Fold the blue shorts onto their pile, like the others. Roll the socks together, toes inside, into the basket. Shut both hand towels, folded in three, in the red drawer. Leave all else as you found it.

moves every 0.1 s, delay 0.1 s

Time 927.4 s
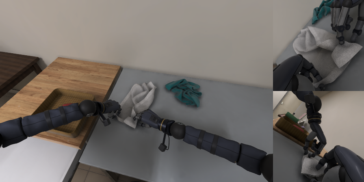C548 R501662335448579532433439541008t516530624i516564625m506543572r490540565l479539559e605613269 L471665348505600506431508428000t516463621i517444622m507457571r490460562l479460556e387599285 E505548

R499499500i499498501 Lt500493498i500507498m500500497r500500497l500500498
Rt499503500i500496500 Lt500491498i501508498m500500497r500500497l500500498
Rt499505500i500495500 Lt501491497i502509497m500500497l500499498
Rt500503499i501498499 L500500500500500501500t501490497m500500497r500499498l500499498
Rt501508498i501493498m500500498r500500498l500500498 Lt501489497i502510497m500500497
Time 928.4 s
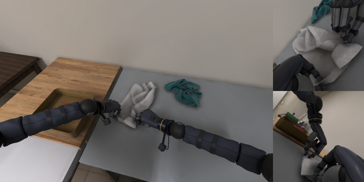C548 R501661336448579532433439541000t515542622i517552623m506544570r490540562l479540556e605613269 L471665348505600505431506428000t516462623i517444624m507456563r490459557l478458551e387599286 E505548

Rm500500497r500500497l500500498 Lt501487495i502513495
Rt501510496m500500497l500500498
Rm500500497r500501497l500501498
Rt501511496i501489496m500500497l500501498
Rm500500497
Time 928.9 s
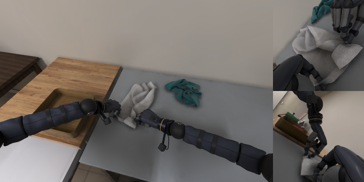C548 R501661336448579532433439541000t515542622i517552623m507544566r490541558l479540553e605613269 L471665348505600505431506428000t516462623i516445624m507455562r490457556l478458551e387599286 E505548

Rm500501498r499501499l500501499
Ri502489495l500501499
R502498500500501500500t501512496m500501499r500501499 L499498500
R504495499500502499500r500501499 L499495500501500500500
R507492497499503498500i502489495 L499492500
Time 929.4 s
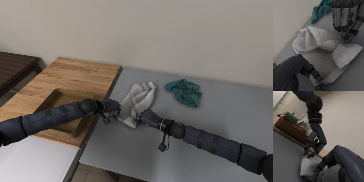C548 R502661335449579533433439543000t515542623i517552624m507545563r490542556l478542551e606613268 L471664348505600505431507428000t516462623i516445624m507455562r490457556l478458551e387599285 E505548

R509490496499504498500r500501499 L498489499501500499500
R510489497499505498500t500499501i499502502m500498512r500498510l501497509 L498487500502500498500
R510490497498506498500t500501501i500501502 L498488500502500498500
R510491497498507498500i500499501 L497489500502499498500
R511491497498507498500t501504499i501495498m500501502r500500502l500500501 L497489500503499497500
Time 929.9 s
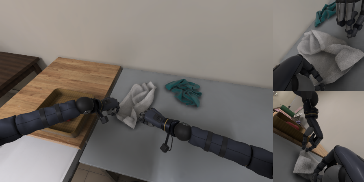C548 R508655334455582535436443551000t515541624i516554626m507543574r490540566l479539560e611610265 L469658348507599508432511428000t516462623i516445624m507455562r490457556l478458551e384596283 E505548

R511491497498507497500t501511496i502488495m500500498r500500498l500501498 L498489500503499497500
R506494497498505498500t501508497i501491497m500500497r500500497l501500497 L498493500
R502498499t501504499i501496499m500500497r500500497l501500497
Ri501496499m500500497r500500497
R500500500m500500497l500501498
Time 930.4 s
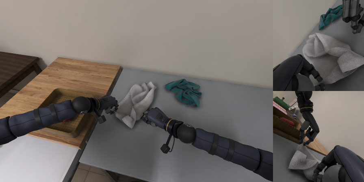C548 R511653333460584536438446557000t515541624i517552626m507543571r490540562l479539556e613609263 L469655348510599511433515427000t516462623i516445624m507455562r490457556l478458551e382595282 E505548

Rr500501498
R498500500499500499500m500501498
R495500500498500498500t500504499i500496499
R491499501496500496500
R487499501495500494500t501503498
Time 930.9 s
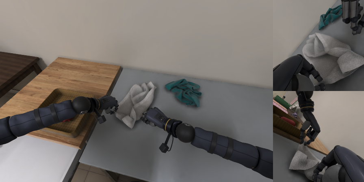C548 R509653333463587533437450559000t514541624i516553626m507544568r490541561l479540555e612608267 L469655348510599511433515427000t516462623i516445624m507455562r490457556l478458551e382595282 E505548

R484499501494501493500t501504498
R484500502493501492500
R483500502492500491500
R484500502492500491500i501497499
R485501502492500491500
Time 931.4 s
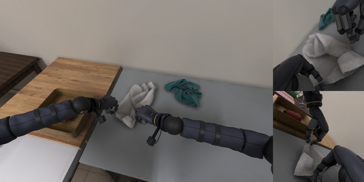C548 R501653333477595521431469565000t515541624i517552626m507544568r490541561l479540555e604603282 L469655348510599511433515427000t516462623i516445624m507455562r490457556l478458551e382595282 E505548

R485501502492501491500
R485502502493501493500t501504499
R486505501496500496500
R488508501e486501508
R491511501
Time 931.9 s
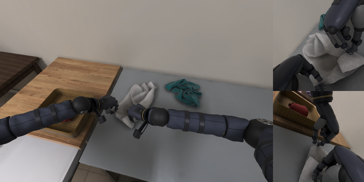C548 R493656334487599512429483568000t515541624i517552626m507544568r490541561l479540555e594600292 L469655348510599511433515427000t516462623i516445624m507455562r490457556l478458551e382595282 E505548

R493511501t501509497i501491497m500500501
R497512500t502516494i503485494m500500499r500501499l500501499
R499511500t502517493i503483492m500500497r500501498l500501498
R500509500r500501497
R502507499t502516494m500500497l500501498
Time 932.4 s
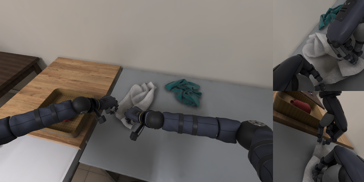C548 R491662334487598512429482568000t513543623i517551625m507544565r490542559l479541553e592604291 L469655348510599511433515427000t516462623i516445624m507455562r490457556l478458551e382595282 E505548

R505504498t504517494i503484493m500501498r499501498l500501498
R507503497r499501498
R509503495
R512503494m500500499
R514504494
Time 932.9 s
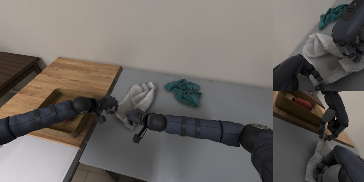C548 R496664332487598512429482568000t513544624i518552626m507545563r490543556l478542551e595604288 L469655348510599511433515427000t516462623i516445624m507455562r490457556l478458551e382595282 E505548

R514504494
R515502494
R515501494
R514501493
R514500493
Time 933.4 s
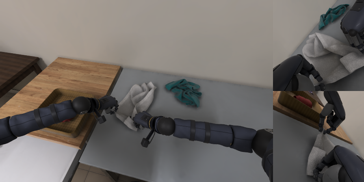C548 R503665329487598512429482568000t513544624i518552626m507545563r490543556l478542551e602604283 L469655348510599511433515427000t516462623i516445624m507455562r490457556l478458551e382595282 E505548

R515500494
R514500494e512494494
R515500494e512493494
R514499494
R513499494
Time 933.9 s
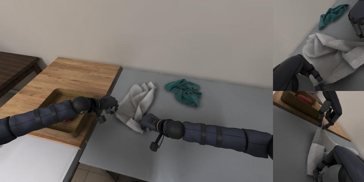C548 R511665326487598512429482568000t513544624i518552626m507545563r490543556l478542551e608601280 L469655348510599511433515427000t516462623i516445624m507455562r490457556l478458551e382595282 E505548

R511500495
R509500496
R506499497
R503497498499502499500
R501493499499504499500
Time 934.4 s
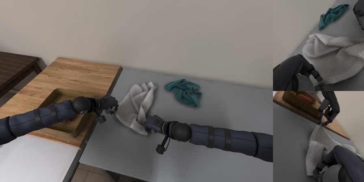C548 R516664323488599512429483569000t513544624i518552626m507545563r490543556l478542551e613599276 L469655348510599511433515427000t516462623i516445624m507455562r490457556l478458551e382595282 E505548

R501489499499506499500
R502488498499508499500
R502487498499508499500
R502487499499507499500t503508497i500489496m500501498r500501498l500501498
R502491499499505499500t502501499i499496499m500500499r500501499l500500499
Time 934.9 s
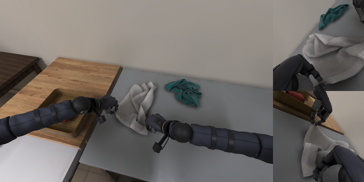C548 R517657323491599511439485578000t513544624i518552626m507545562r490543556l478542551e613600275 L469655348510599511433515427000t516462623i516445624m507455562r490457556l478458551e382595282 E505548

R501495499500503499500i500497499m500499502r500500501l501499501
R500498500500502500500m500499504r500499503l501498503
Rt502503499m500499505r500498504l501499503
R500500500l500499503
hold
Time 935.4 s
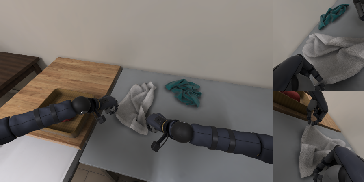C548 R517656323492599511442486580000t514542624i517552626m507544567r490541559l478541554e613600275 L469655348510599511433515427000t516462623i516445624m507455562r490457556l478458551e382595282 E505548

R499500500500501500500t501502499i500498499m500500502r500500501
R497500500500503500500t501499500i500501500m500500503r500500502l501500502
R495500500499506499500t501493500i499507500m500500506r500499505l500500503
R493500501499509499500t501492500i499508500m499500506r500499505l500500503
R492501501499511500500t501491500i499509500r500499503
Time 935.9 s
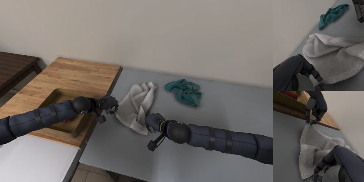C548 R515656323493599511449487585000t515536624i517558625m506544573r490540564l478540557e609603276 L469655348510599511433515427000t516462623i516445624m507455562r490457556l478458551e382595282 E505548

R492502501499512499500t500493500i499506500r500500502l501500502e484512506
R492502501499513499500t500492500i499508500e482512507
R493502501499514499500
R495503501499514499500t500493500i499508500l500499501
R496504500498513499500
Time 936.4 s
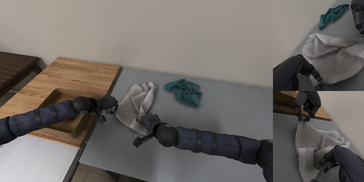C548 R512657323497599510472490595016t515525624i515568625m506544574r490540566l479540559e600611278 L469655348510599511433515427000t516462623i516445624m507455562r490457556l478458551e382595282 E505548

R497505500498512500500
R499506500500509500500i500502500
R500507500500507499500
R500510500500506500500t501500501
R500511500500506500500
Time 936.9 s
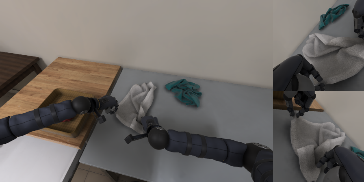C548 R511661323499600508488491599021t515522624i515572626m506544574r490540566l478539560e594616277 L469655348510599511433515427000t516462623i516445624m507455562r490457556l478458551e382595282 E505548

R500510499500504500500
R500508500
R500505500
R500503500
Ri500499500
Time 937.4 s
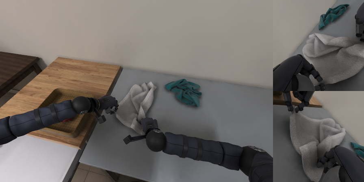C548 R511665324499600509492491599021t515523624i515572626m506544574r490540566l478539560e593618276 L469655348510599511433515427000t516462623i516445624m507455562r490457556l478458551e382595282 E505548

R500503500t500503500i500497500
Rt501509498i501491498m500499498r500500498l501500498
Rt501516496i501485496m500500497r500500497
R500502500500501500500t502518496i502484496m501500497r500500497l501500497
Rm501500497r500500497
R500500500t501507499i501494499m500500497r500500497l501500497
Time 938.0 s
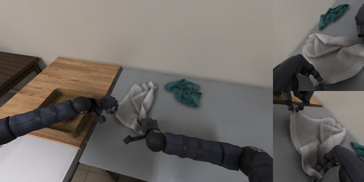C548 R511665323499600508493492599000t516538621i517557622m506544571r490540563l479539557e592618276 L469655348510599511433515427000t516462623i516445624m507455562r490457556l478458551e382595282 E505548

R500500500499500500500t500507498i500494498m500500497r500500497e501497504
Rt500508498i500492498m500500497r500500497l500500498
Rt500508497m500500497r500501497l500500498
Rt501509497i502491497m500500497l500501498
R501500500t501510497i502491497m500500497r500501498l500501498
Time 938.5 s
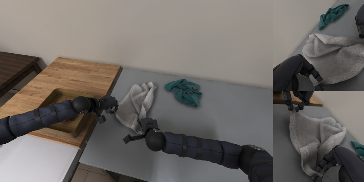C548 R511665323499600507493493599000t516539622i516556623m507544566r490541559l479539553e593617277 L469655348510599511433515427000t516462623i516445624m507455562r490457556l478458551e382595282 E505548

R501500500499500499500r500501498
Ri501490497m500501498l500501499
Rt500511496r499501499
Ri501489496r499501499l500501499
Rl500501499
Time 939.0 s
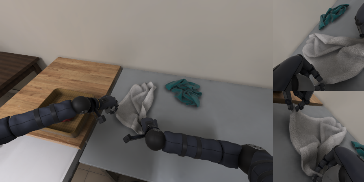C548 R511665323500600507493493600000t516539623i516556624m507545563r490543556l478542551e592617277 L469655348510599511433515427000t516462623i516445624m507455562r490457556l478458551e382595282 E505548

Rt501512496r500501499
hold
hold
Ri502489496
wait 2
R500498500500499500500
R500495500
R501491501501498501500i502488496
R502489501502498501500
R502489501502497500500t501513496
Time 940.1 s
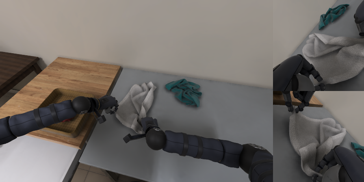C548 R511662324499600507490492599000t516539623i517556624m507545563r490543556l478542551e594616277 L469655348510599511433515427000t516462623i516445624m507455562r490457556l478458551e382595282 E505548

R502489501502496500500
R504490502503496500500t501514495i502488495
R505491504503496501500i502487495
R506491505503495501500
R508492506503496501500
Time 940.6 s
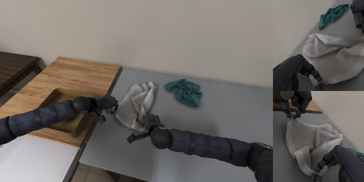C548 R513657325498599512483487598000t516539623i517556624m507545563r490543556l478542551e599612277 L469655348510599511433515427000t516462623i516445624m507455562r490457556l478458551e382595282 E505548

R507495505502497500500
R505496504501498500500
hold
hold
hold
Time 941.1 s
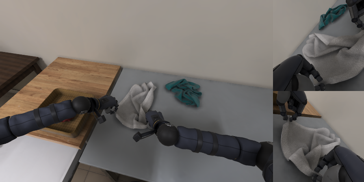C548 R516655327497599515479485597000t516539623i517556624m507545563r490543556l478542551e602610277 L469655348510599511433515427000t516462623i516445624m507455562r490457556l478458551e382595282 E505548

R503494502502501500500 L500493500501501499500
R506487504503503500500 L499486501502502498500
R508481505504505501500e504494502 L499480502503502497500
R508476507505506501500e504493503 L499476502504502496500
R508472510506504501500e504492504 L500471503504502495500
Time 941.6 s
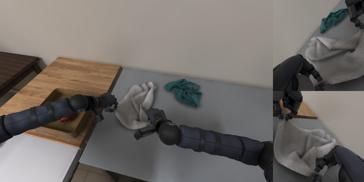C548 R518648329497598520485480597000t516539623i517556624m507545563r490543556l478542551e603608277 L469648349514598514432520430000t516462623i516445624m507455562r490457556l478458551e379591281 E505548

R508469512506502501500e506489505 L500469505504501496500
R508468513505500501500e507487506 L502468507504499496500
R507468513504499500500e507485507 L502468508504498497500
R506468514504498500500e507485507 L502468509503498497500
R505468514505497501500e507484506 L503468510503498497500
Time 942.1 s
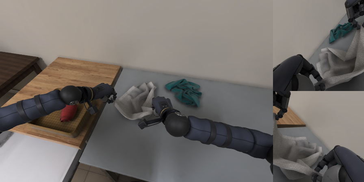C548 R522631337496595529487470595000t516539623i517556624m507545563r490543556l478542551e607601281 L470631352520595522434530431000t516462623i516445624m507455562r490457556l478458551e377586281 E505548

R505468515505498501500e507484506 L503468512503498497500
R505468515505498501500 L503468512503498497500
R505469515504498501500 L503469513504497497500
R506469516504498501500 L504469513504497496500
R505468516505497501500 L504468513504498497500
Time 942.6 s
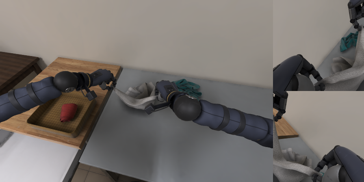C548 R525613345493592537483462591000t516540623i517556624m507545563r490543556l478542551e610593284 L471613359525592529439538431000t516461623i516445624m507455562r490457556l478458551e378583285 E505548

R505468515505497501500 L503468513503498497500
R505469515504499501500e504482506 L503468513503498497500
R505469516504500501500 L504469513503499497500
R505468516505499501500 L504469514504500497500
R505469516504500501500 L503469514504500498500
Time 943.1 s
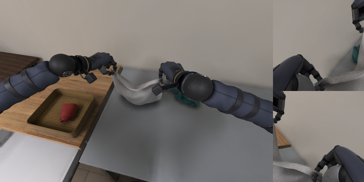C548 R528596354490589545481454587000t516540623i517556624m507545563r490543556l478542551e612584286 L474596367530589535443546432000t516461623i516445624m507455562r490457556l478458551e381580290 E505548

R506468515504500501500 L504469514503500498500
R505469515504500501500 L504468515503500497500
R505469516504500501500 L504468515503500497500
R505468516504500501500e500484506 L503469515503500497500
R505469516505500501500 L504469516504500497500e509489513
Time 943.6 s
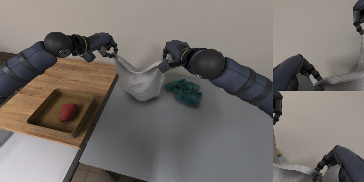C548 R531578364488585551482447583000t516540623i517557625m507545563r490543556l478542551e612577290 L476578376534585540446552434000t516461623i516444624m507455562r490457556l478458551e385577297 E505548

R505469516505500501500 L504469516504499497500
R505469516504500501500 L505469516504500498500
R505469516504500501500 L505469517503500498500
R504469516504500501500 L505468517503500497500t501487496
R505469516504500501500 L504469517504500497500
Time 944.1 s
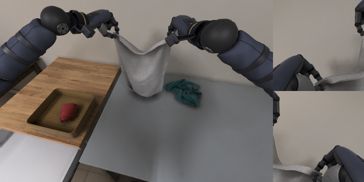C548 R533561373487581558483441579000t516540623i516557625m507545563r490543556l478542551e610570293 L479560385538581545448559438000t516461623i516444624m507455562r490457556l478458551e392571305 E505548

R505469517504500501500 L504469518504500497500
R504469516505500501500e495485506 L505470518503500497500
R504471515504500501500 L505472517503499498500t501487495i502514494
R504475513503500501500 L504475515503499498500
R503480511503500500500 L503479512502500498500
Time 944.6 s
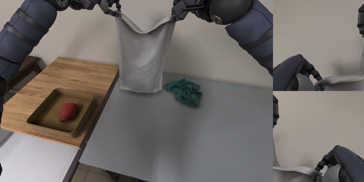C548 R536544382486576563484435574000t516540623i516557625m507545563r490543556l478542551e607562297 L481544395541576550452565441000t515460623i516444625m507455562r490457556l478458551e400564311 E505548

R502485508503500500500 L502485508502500499500
R501492504 L501492504
hold
hold
hold
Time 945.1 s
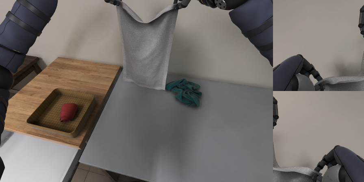C548 R537538385485574565484433572000t516540623i516557625m507545563r490543556l478542551e606561297 L482539398542574552452567443000t515460623i516444625m507455562r490457556l478458551e403563313 E505548

hold
E500499
E499487
E497464
E496443
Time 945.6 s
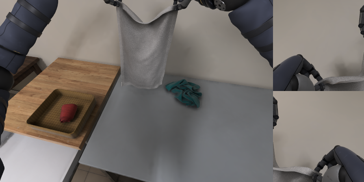C547 R536539385485574565484433572000t516540623i516557625m507545563r490543556l478542551e606561297 L482539398542574552453567443000t515460623i516444625m507455562r490457556l478458551e402563313 E505546

L500499500 E496438
E497455
hold
hold
hold
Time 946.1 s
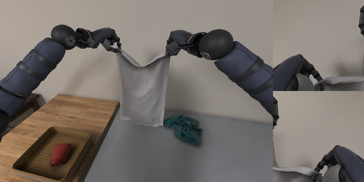C533 R533544385484574565482433572000t516540623i516557625m507545563r490543556l478542551e604566299 L479544397541574553454567442000t515460623i516444625m507455562r490457556l478458551e401568310 E504532

hold
hold
hold
hold
hold
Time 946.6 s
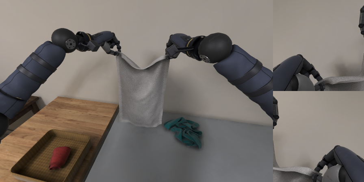C532 R533544385484574565482433572000t516540623i516557625m507545563r490543556l478542551e604566299 L479544397541574553454567442000t515460623i516444625m507455562r490457556l478458551e401568310 E504532

hold
hold
hold
hold
hold
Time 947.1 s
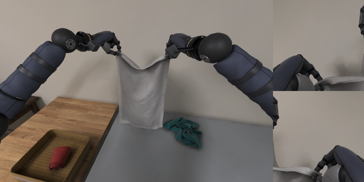C532 R533544385484574565482433572000t516540623i516557625m507545563r490543556l478542551e604566299 L479544397541574553454567442000t515460623i516444625m507455562r490457556l478458551e401568310 E504532

hold
hold
hold
hold
hold
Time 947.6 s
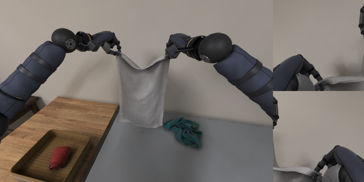C532 R533544385484574565482433572000t516540623i516557625m507545563r490543556l478542551e604566299 L479544397541574553454567442000t515460623i516444625m507455562r490457556l478458551e401568310 E504532

hold
hold
hold
hold
hold
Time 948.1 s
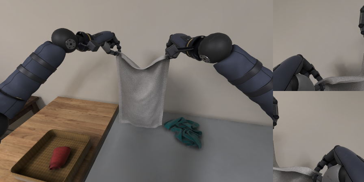C532 R533544385484574565482433572000t516540623i516557625m507545563r490543556l478542551e604566299 L479544397541574553454567442000t515460623i516444625m507455562r490457556l478458551e401568310 E504532

hold
hold
hold
hold
hold
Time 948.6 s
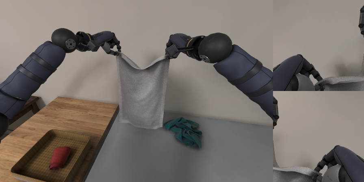C532 R533544385484574565482433572000t516540623i516557625m507545563r490543556l478542551e604566299 L479544397541574553454567442000t515460623i516444625m507455562r490457556l478458551e401568310 E504532

hold
hold
hold
hold
hold
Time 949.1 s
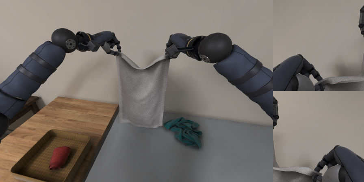C532 R533544385484574565482433572000t516540623i516557625m507545563r490543556l478542551e604566299 L479544397541574553454567442000t515460623i516444625m507455562r490457556l478458551e401568310 E504532

hold
hold
R503502505 L500503505
R505505510 L500506511
R507509514 L500509516
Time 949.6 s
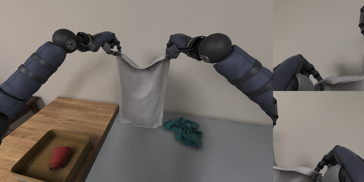C532 R534545387484574565482433572000t516540623i516557625m507545563r490543556l478542551e604567299 L479545399541574553454567442000t515460623i516444625m507455562r490457556l478458551e402568311 E504532

R509512516 L499511519
R510514516 L499513518e507501504
R509514514 L499514516
R507514510 L498514512
R504514506 L498515507
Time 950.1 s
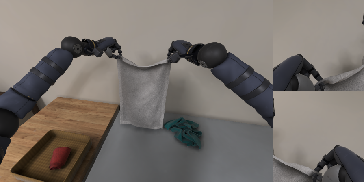C532 R539553395484574565482433572000t516540623i516557625m507545563r490543556l478542551e604571298 L478553408541575552454567442000t515460623i516444625m507455562r490457556l478458551e406571312 E504532

R502514501 L497514502
R500515496 L497514497
R498514491 L497514491
R497514486 L496515486
R497514482 L496514482
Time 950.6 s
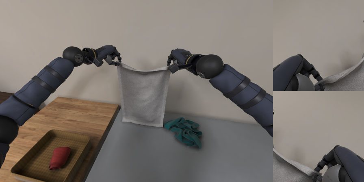C532 R539561392484574565482433572000t516540623i516557625m507545563r490543556l478542551e607576296 L476561406541574553454567442000t515460623i516444625m507455562r490457556l478458551e402576309 E504532

R496515480e509507491 L496514480
R496515480 L496515480
R496515480 L496515480
R496515481499500500500 L496515481
R496515483 L496515483499500500500
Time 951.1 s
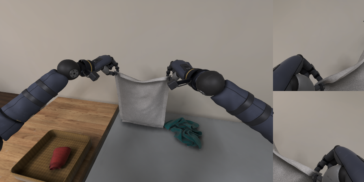C532 R537570381484574565482433572000t516540623i516557625m507545563r490543556l478542551e611582291 L474570395541574553454567442000t515460623i516444625m507455562r490457556l478458551e393582302 E504532

R497515484499500500500 L497515484
R497515484498500500500 L497515484498501501500
R497515485498500499500 L497515484
R496515485498500499500 L497515484499500501500
R497515485 L496515485499500501500
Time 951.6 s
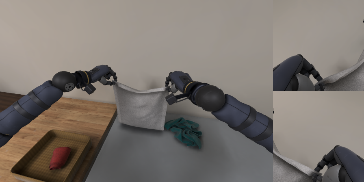C532 R535578373485576563482435574000t516540623i516557625m507545563r490543556l478542551e613586287 L472578386540576551453565440000t515460623i516444625m507455562r490457556l478458551e387586296 E504532

R497515484498500500500 L497515485498500501500e490502489
R497515484 L497515485498500501500e490501489
R496515485498500499500 L497515485498500501500
R496515485498500499500e503503495 L497515485
R496516485498500500500 L497515485499500501500
